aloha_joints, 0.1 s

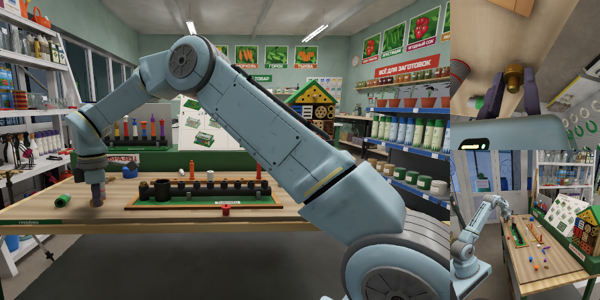R joints -3 47 17 70 -35 76 -77, 672 130 49, -1 -1 -100, -97 23 0, 29. Torso joints 449. Base. Camera 42 324 288, 67 -72 -18, -73 -69 0
[-0.058, 0.825, 0.291, 1.226, -0.614, 1.334, -1.349, 0.40, 0.449, 0.000, 0.000, 0.000]

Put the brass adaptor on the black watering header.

[0.016, 0.755, 0.314, 1.277, -0.623, 1.360, -1.484, 0.25, 0.449, 0.000, 0.000, 0.000]
